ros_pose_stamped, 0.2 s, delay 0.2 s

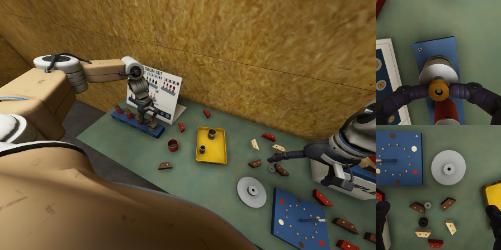R 356 -201 262, 0 0 -100, 0 100 0, 126, tips 0 -74 146, 0 74 147. L 396 444 104, 0 0 -100, -99 10 0, 21, tips 0 20 129, 0 -18 130. Base. Head 28 51. Camera 84 37 653, 55 29 -78, 47 -88 0
right_pose: {position: {x: 0.3562, y: -0.2007, z: 0.2617}, orientation: {x: 0.000, y: -1.000, z: 0.000, w: 0.001}}
right_gripper: {position: 0.1261}
right_thumb: {thumb_x: 0.0000, thumb_y: -0.0744, thumb_z: 0.1461}
right_index: {index_x: 0.0000, index_y: 0.0737, index_z: 0.1467}
left_pose: {position: {x: 0.3956, y: 0.4436, z: 0.1042}, orientation: {x: 0.670, y: -0.743, z: -0.001, w: 0.000}}
left_gripper: {position: 0.0206}
left_thumb: {thumb_x: 0.0000, thumb_y: 0.0195, thumb_z: 0.1292}
left_index: {index_x: 0.0000, index_y: -0.0176, index_z: 0.1304}
base: {forward: 0.0000, left: 0.0000, turn_left: 0.000}
head: {pan: 0.488, tilt: 0.898}

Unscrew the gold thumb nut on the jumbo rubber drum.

right_pose: {position: {x: 0.3563, y: -0.2007, z: 0.2620}, orientation: {x: 0.000, y: -1.000, z: 0.000, w: 0.001}}
left_pose: {position: {x: 0.3954, y: 0.4442, z: 0.1044}, orientation: {x: 0.901, y: -0.435, z: 0.000, w: -0.002}}
left_gripper: {position: 0.0218}
left_thumb: {thumb_x: 0.0000, thumb_y: 0.0211, thumb_z: 0.1293}
left_index: {index_x: 0.0000, index_y: -0.0187, index_z: 0.1309}
